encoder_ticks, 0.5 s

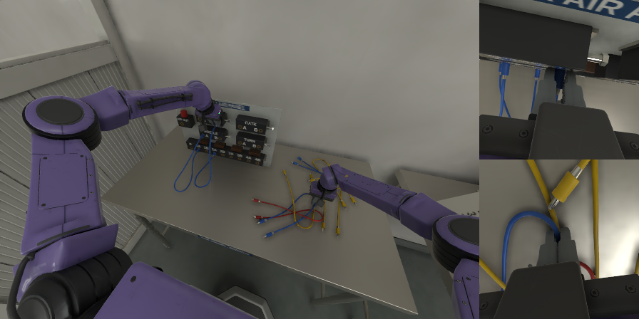R joints 91 22 56 65 86 69 -158, 602 -175 13, 4 0 -100, -4 -100 0, 5. L joints 129 43 41 78 -58 -57 44, 683 345 280, 52 1 -85, 3 -100 1, 13. Torso joints 822. Base. Head 20 46. Camera 119 28 690, 66 24 -72, 34 -94 0
3080,2302,2690,2785,3024,2838,245,5,3510,2540,2517,2939,1391,1394,2543,13,822,0,0,2048,2275,2570

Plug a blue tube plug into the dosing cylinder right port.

3073,2295,2692,2769,3026,2838,239,0,3508,2553,2525,2953,1360,1405,2555,0,823,0,0,2047,2274,2571
